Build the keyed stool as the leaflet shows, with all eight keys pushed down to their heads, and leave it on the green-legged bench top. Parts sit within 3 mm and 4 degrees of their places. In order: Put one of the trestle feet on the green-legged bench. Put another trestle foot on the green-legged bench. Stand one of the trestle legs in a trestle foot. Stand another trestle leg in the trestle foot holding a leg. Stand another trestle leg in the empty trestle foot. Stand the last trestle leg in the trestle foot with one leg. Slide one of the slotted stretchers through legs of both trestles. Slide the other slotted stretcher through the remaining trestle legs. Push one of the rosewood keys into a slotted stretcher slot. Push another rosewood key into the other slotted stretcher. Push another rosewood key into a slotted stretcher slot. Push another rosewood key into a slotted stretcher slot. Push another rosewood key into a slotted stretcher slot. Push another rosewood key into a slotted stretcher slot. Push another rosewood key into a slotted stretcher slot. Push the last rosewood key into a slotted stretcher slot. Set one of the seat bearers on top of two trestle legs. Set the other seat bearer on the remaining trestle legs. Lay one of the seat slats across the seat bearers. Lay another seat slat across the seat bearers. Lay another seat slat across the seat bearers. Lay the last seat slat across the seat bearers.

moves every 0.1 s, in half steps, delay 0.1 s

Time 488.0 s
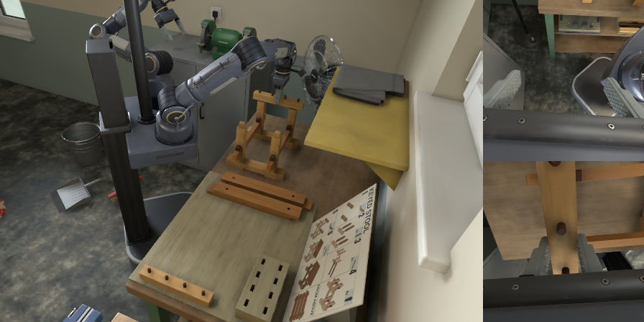C538 R554679586500600499462500407034e515602521 L432641671555579473456500410110e342640659

hold
hold
R499502498500500500510
hold
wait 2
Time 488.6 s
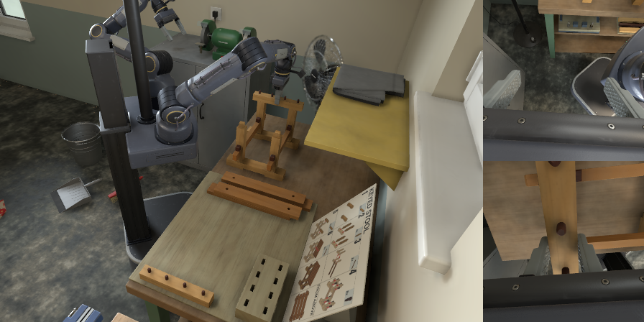C538 R554679586500600499462499407043e516602521 L432641671555579473456500410110e342640659

hold
hold
R498484497
R499458498
R499438498
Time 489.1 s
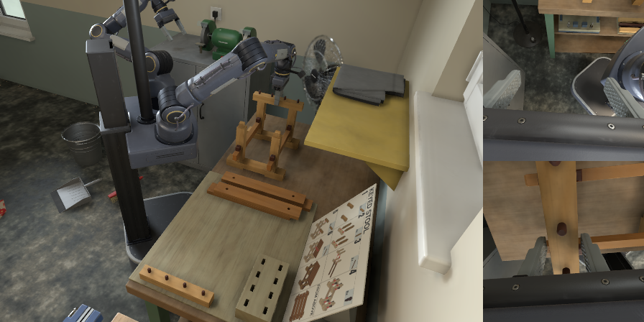C538 R554677586500600499462499407044e515601521 L432641671555579473456500410110e342640659

R499436498
R498450497
R498474497
hold
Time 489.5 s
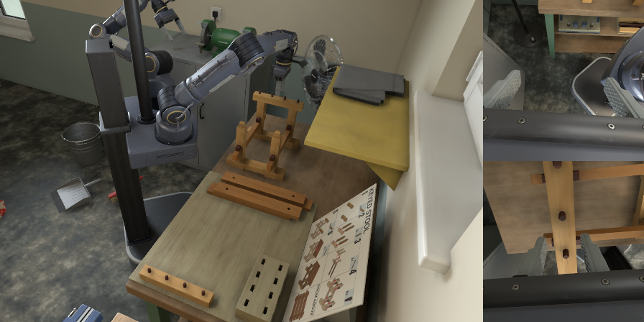C538 R554666586500600500462500407044e512598521 L432641671555579473456500410110e342640659

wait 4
R499500496
hold
R499500496
hold
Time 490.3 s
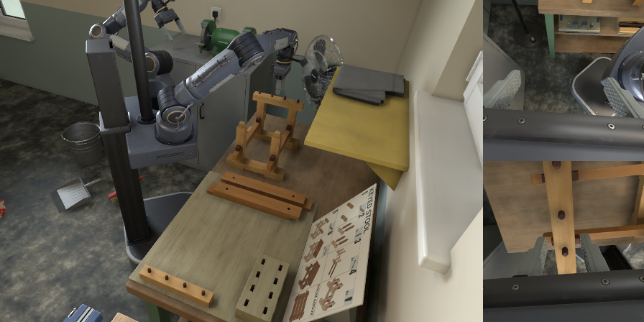C538 R554666586500600499462500407044e512598521 L432641671555579473456500410110e342640659

hold
R494500467502500499503
R488500433e478484443
R483498401e464476423
R478498389e453472422
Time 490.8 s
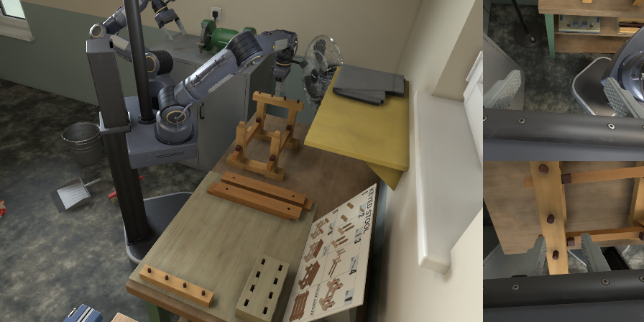C538 R553667580501600500462500407047e510596515 L432641671555579473456500410110e342640659

R478500382e442466424
R476500383e438468432
R478500379e433470438
R478500382
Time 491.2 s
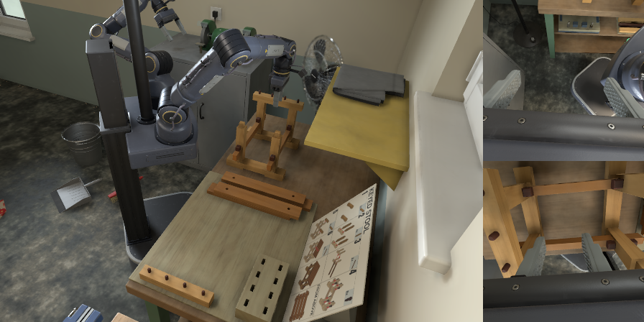C538 R549667554501600500462501407047e495588497 L432641671555579473456500410110e342640659

R479500384
R479500381498500501500
R476502381
R475502382
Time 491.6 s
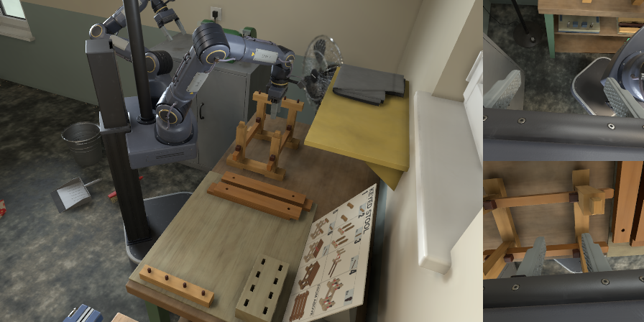C538 R545667533501600500462501407047e483583491 L432641671555579473456500410110e342640659

R470500386
R466500387
R460502389
R457502388
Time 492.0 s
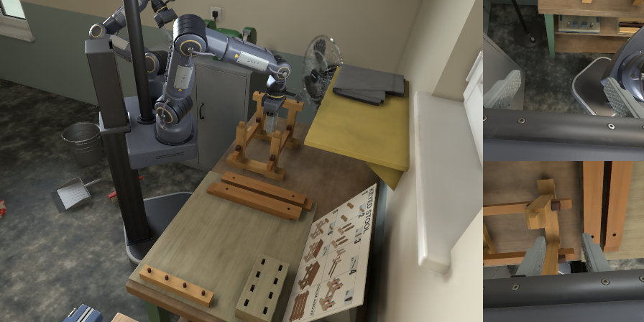C538 R539667510501600500462500407047e469578491 L432641670555579473456500410110e342640659

R455502393
R454502391
R451504388
R452506392
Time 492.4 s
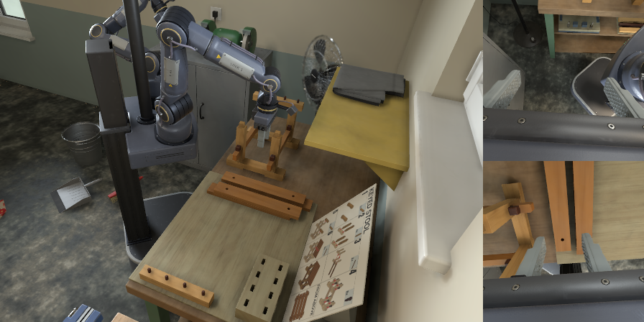C538 R530668487500600500462500407047e460575495 L432641670555579473456500410110e342640659

R450512396
R448518396
R444528398
R443538403
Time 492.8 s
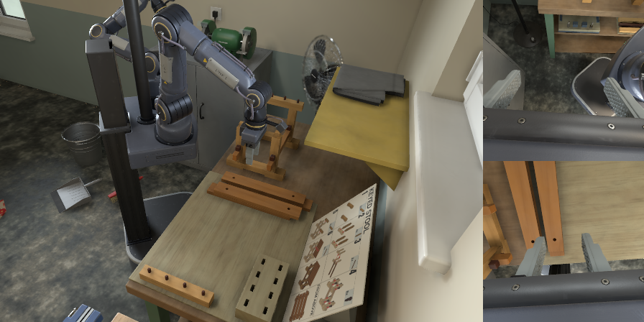C538 R519670465501600500462500407047e458574496 L432641670555579473456500410110e342640659

R442546408
R440552409
R439554411
R440552412
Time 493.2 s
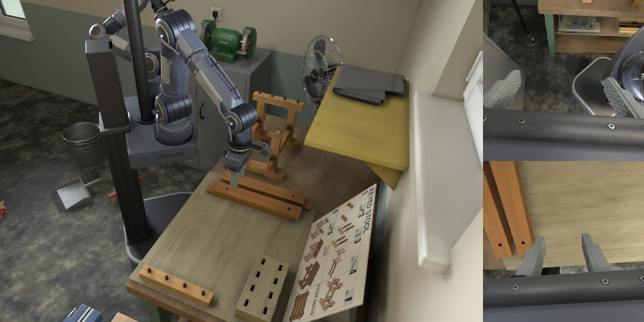C538 R507679446500600500462500407047e461576491 L432641670555579473456500410110e342640659

R440552412e510530446
R441554414
R438554413
R441552414
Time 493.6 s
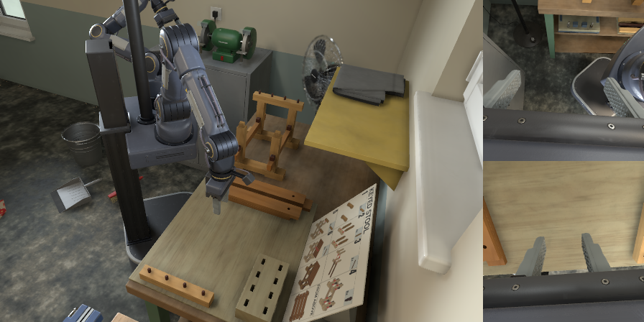C538 R494692426500600500462501407047e465584477 L432641670555579473456500410110e342640659

R438554413
R441554414
R443552415
R441552414
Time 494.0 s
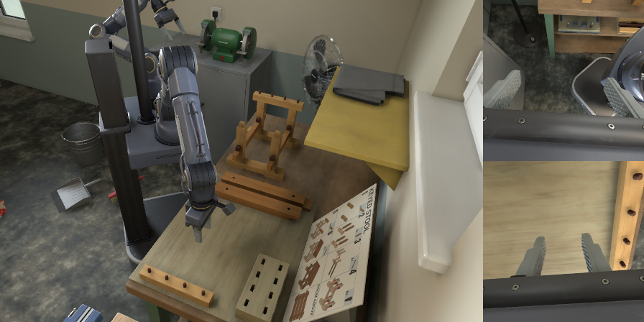C538 R483701410500600500462501407047e464592467 L432641670555579473456500410110e342640659

R441552417
R442550418498500501500
R452544431
R466532448
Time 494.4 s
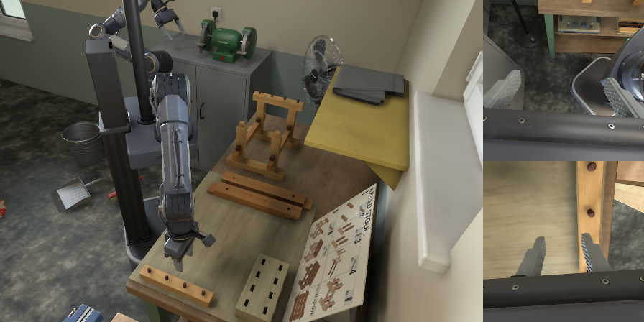C538 R470712393500600500462500407047e461606454 L432641670555579473456500410110e342640659

R480516472
R494504489
hold
hold
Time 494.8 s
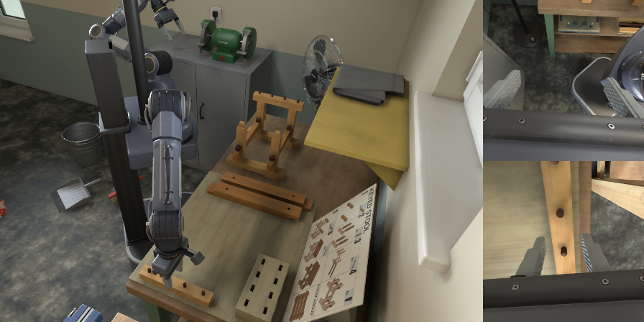C538 R465717386500600500462500407047e459613449 L432641670555579473456500410110e342640659

hold
hold
R502498503
R504498505
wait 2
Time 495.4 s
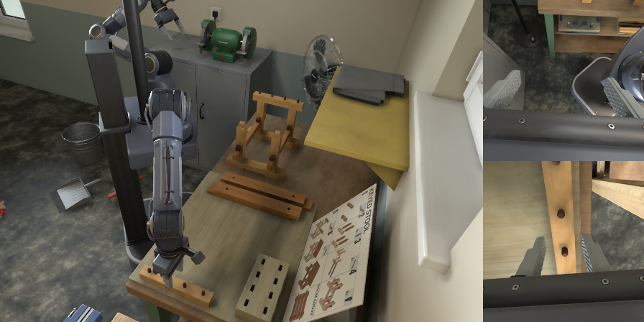C538 R466717386500600500462500407047e459613450 L432641670555579473456500410110e342640659

hold
R503522500
R504544499
R504558499
R502550499
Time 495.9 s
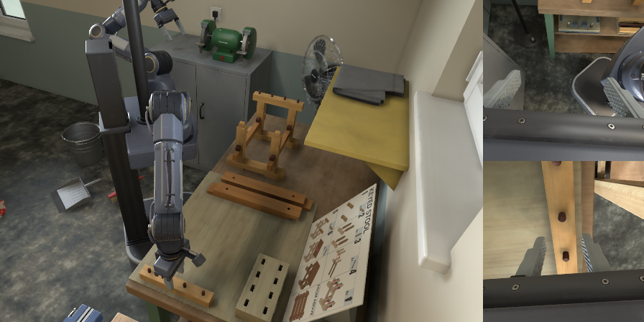C538 R466721386500600500462500407047e459616448 L432641670555579473456500410110e342640659

R500530500
hold
R501498502
R500498503500500500460
